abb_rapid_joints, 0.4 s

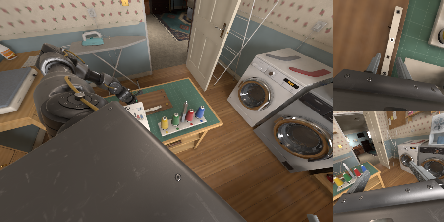R joints -36 26 40 136 -41 6 -132, 371 -360 1104, 88 47 -7, 47 -88 0, 110. L joints 61 86 -113 104 -18 -7 -106, 348 539 862, 34 -16 -93, -42 -91 0, 44. Torso joints 861. Base. Head 43 54. Camera 103 50 1547, 43 40 -81, 68 -73 0
T_ROB_R: MoveAbsJ [-35.8,26.3,40.0,136.0,-40.9,6.4,-132.4], vmax, fine, tool0;
T_ROB_R: g_MoveTo 110.0;
T_ROB_L: MoveAbsJ [61.4,85.8,-113.3,104.0,-17.9,-7.5,-106.4], vmax, fine, tool0;
T_ROB_L: g_MoveTo 43.8;
Set_torso [860.7];
Set_base [0.0,0.0,0.0];
Set_head [42.8,54.2];

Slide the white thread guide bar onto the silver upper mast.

T_ROB_R: MoveAbsJ [-35.8,26.2,39.9,135.7,-40.9,6.6,-132.8], vmax, fine, tool0;
T_ROB_L: MoveAbsJ [62.3,81.5,-120.5,99.5,-11.6,-6.3,-106.8], vmax, fine, tool0;
Set_torso [862.3];
Set_base [-0.1,0.0,0.0];
Set_head [42.7,54.2];
